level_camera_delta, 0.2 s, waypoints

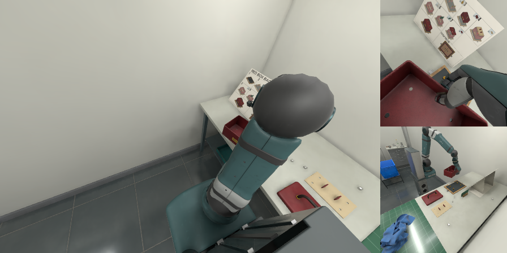R 341 550 444, -34 93 -15, 73 37 57, 9, tips 15 35 124, 24 59 126, 7 59 126. Base. Head -23 49. Camera 712, 0 76 65, 100 0 0

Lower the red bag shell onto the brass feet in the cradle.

R508504500500500500496t500502500i500499500m500497499 B500500500
